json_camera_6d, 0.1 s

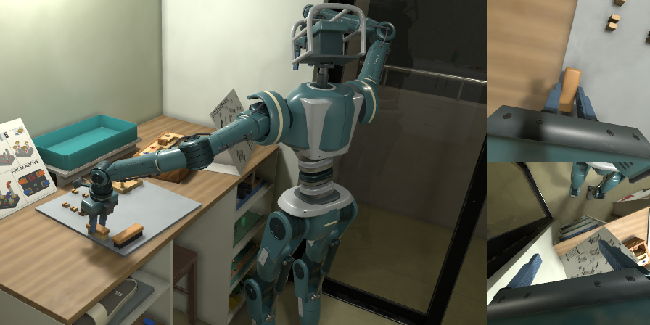R 249 -405 1814, -8 90 43, -61 30 -74, 110. L -470 205 1402, -25 83 51, 51 -33 79, 28. Base. Camera 869, 7 -90 -43
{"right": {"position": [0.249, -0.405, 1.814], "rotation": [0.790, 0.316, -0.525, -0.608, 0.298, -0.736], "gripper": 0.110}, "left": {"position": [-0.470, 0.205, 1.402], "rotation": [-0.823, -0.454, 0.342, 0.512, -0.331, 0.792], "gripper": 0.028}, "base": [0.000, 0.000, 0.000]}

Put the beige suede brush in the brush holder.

{"right": {"position": [0.249, -0.405, 1.814], "rotation": [0.790, 0.316, -0.525, -0.608, 0.298, -0.736], "gripper": 0.110}, "left": {"position": [-0.467, 0.189, 1.402], "rotation": [-0.818, -0.457, 0.348, 0.520, -0.329, 0.789], "gripper": 0.001}, "base": [0.000, 0.000, 0.000]}
